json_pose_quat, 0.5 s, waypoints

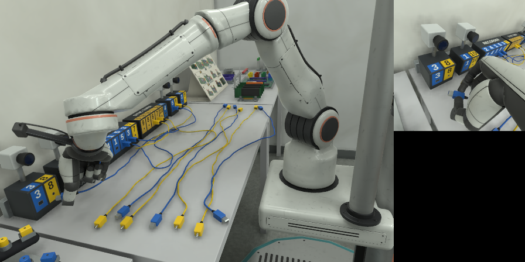R 607 394 54, 29 21 -94, 57 -82 -1, 1, tips 25 51 154, 25 83 156, 9 64 89, -14 60 80, -31 59 72. Base. Camera 86 826 429, 35 -87 -36, -94 -34 -8
{"arm": {"position": [0.607, 0.394, 0.054], "rotation": [0.058, -0.939, -0.294, -0.170], "gripper": 0.001, "thumb": [0.025, 0.051, 0.154], "index": [0.025, 0.083, 0.156], "middle": [0.009, 0.064, 0.089], "ring": [-0.014, 0.060, 0.080], "little": [-0.031, 0.059, 0.072]}, "base": [0.000, 0.000, 0.000]}

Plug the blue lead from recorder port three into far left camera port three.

{"arm": {"position": [0.615, 0.401, 0.048], "rotation": [0.013, -0.977, -0.117, -0.178], "gripper": 0.000, "thumb": [0.026, 0.062, 0.149], "index": [0.028, 0.071, 0.150], "ring": [-0.015, 0.061, 0.079], "little": [-0.030, 0.059, 0.073]}}
